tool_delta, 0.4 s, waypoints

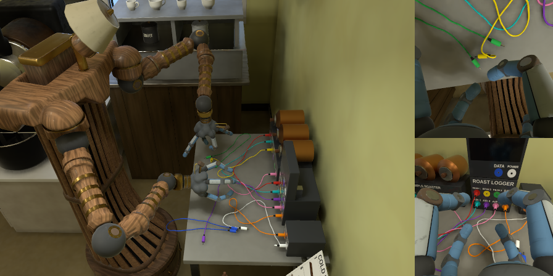R 49 1130 1046, 98 18 13, -3 69 -72, 76, tips 0 -48 179, 48 0 179, 0 48 179, -48 0 179. L -47 1211 1384, 5 100 2, 52 -1 -86, 24, tips 0 22 163, 145 0 159, 0 -22 163, -146 0 157. Base. Camera 1328, -3 64 77, 100 5 0

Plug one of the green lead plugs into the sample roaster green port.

R501499500500501500499i501499500m500500500r500500500 L467451534500494507499t500500500i501500499m500500500r500500500 B500501500
